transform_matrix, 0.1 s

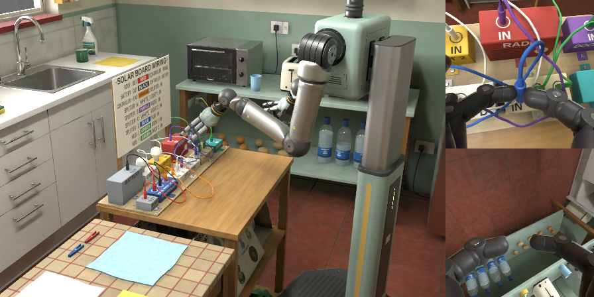R 426 -164 135, 51 -24 -83, 86 22 47, 20, tips 0 -20 129, 23 101 130, 0 18 131, -23 103 129. L 618 203 150, 66 2 -75, 5 -100 1, 5, tips 0 13 128, 23 -77 145, 0 -10 132, -23 -78 145. Base. Camera -725 1894 947, 54 -75 -37, -81 -58 1
right matrix: -0.069 0.858 0.509 0.426 0.946 0.218 -0.239 -0.164 -0.316 0.465 -0.827 0.135; gripper: 0.020; thumb: 0.000 -0.020 0.129; index: 0.023 0.101 0.130; middle: 0.000 0.018 0.131; ring: -0.023 0.103 0.129
left matrix: 0.753 0.047 0.656 0.618 0.043 -0.999 0.022 0.203 0.657 0.012 -0.754 0.150; gripper: 0.005; thumb: 0.000 0.013 0.128; index: 0.023 -0.077 0.145; middle: 0.000 -0.010 0.132; ring: -0.023 -0.078 0.145
base: 0.000 0.000 0.000

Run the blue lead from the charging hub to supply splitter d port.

right thumb: 0.000 -0.021 0.128; index: 0.023 0.103 0.129
left matrix: 0.800 0.167 0.577 0.631 0.139 -0.986 0.093 0.210 0.584 0.006 -0.812 0.149; gripper: 0.000; thumb: 0.000 0.005 0.123; middle: 0.000 0.004 0.124; ring: -0.023 -0.078 0.146
